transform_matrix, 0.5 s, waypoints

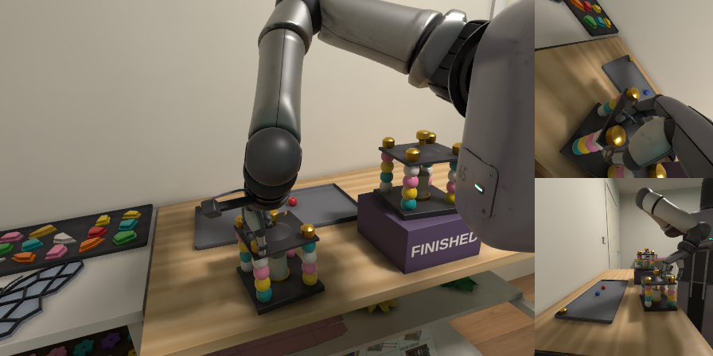R 386 -113 952, 0 1 -100, 47 -88 -1, 35, tips 12 16 104, 20 63 105, 6 63 105, -8 33 55. Base. Camera 255 316 1239, 22 -91 -36, -98 -20 -9
matrix: 0.885 0.466 -0.004 0.386 0.466 -0.885 0.005 -0.113 -0.001 -0.006 -1.000 0.952; gripper: 0.035; thumb: 0.012 0.016 0.104; index: 0.020 0.063 0.105; middle: 0.006 0.063 0.105; ring: -0.008 0.033 0.055
base: 0.000 0.000 0.000

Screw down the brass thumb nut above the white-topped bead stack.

matrix: 0.591 0.807 -0.007 0.384 0.807 -0.591 -0.002 -0.112 -0.006 -0.004 -1.000 0.953; middle: 0.005 0.063 0.105; ring: -0.008 0.033 0.056
